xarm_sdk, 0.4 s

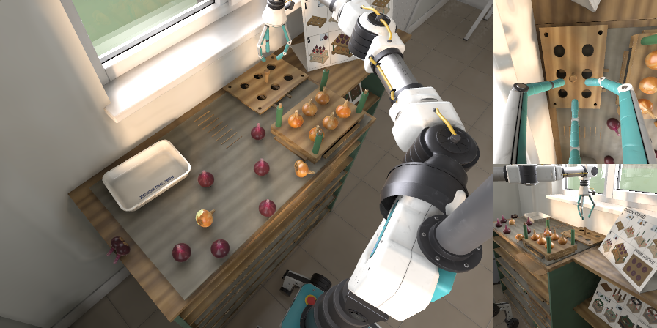R 647 -599 163, 5 0 -100, -74 67 -4, 49, tips 0 -31 199, 27 16 200, -26 15 200. Base. Camera 136 308 969, 32 -46 -83, -83 -56 -1
arm.set_servo_cartesian([647.3, -599.2, 163.5, -177.7, 2.1, -132.4])
arm.set_gripper_position(236)
arm.move_thumb(0.0, -30.7, 199.5)
arm.move_index(26.6, 15.6, 199.9)
arm.move_middle(-26.2, 15.4, 199.5)
base.move(0.0, 0.0, 0.0)

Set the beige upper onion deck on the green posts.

arm.set_servo_cartesian([658.6, -600.8, 116.2, -177.1, 0.4, -132.4])
arm.set_gripper_position(233)
arm.move_thumb(0.0, -30.5, 199.5)
arm.move_index(26.7, 15.5, 199.9)
arm.move_middle(-26.3, 15.4, 199.5)
base.move(0.0, -0.2, 0.0)
